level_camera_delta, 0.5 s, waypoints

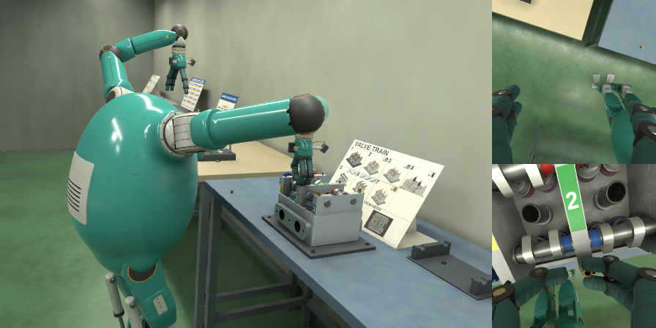R 196 367 1268, 1 100 0, 24 0 -97, 14, tips 0 -15 129, 12 15 131, -12 17 131. L -288 145 1840, 0 100 0, 61 0 -79, 126, tips 0 75 145, 12 -74 147, -12 -74 147. Base. Camera 1400, 2 24 97, 100 -7 0

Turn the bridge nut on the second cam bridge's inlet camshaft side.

R509501475500499500499t500499501i500500500m500498499 L500500500 B500500500
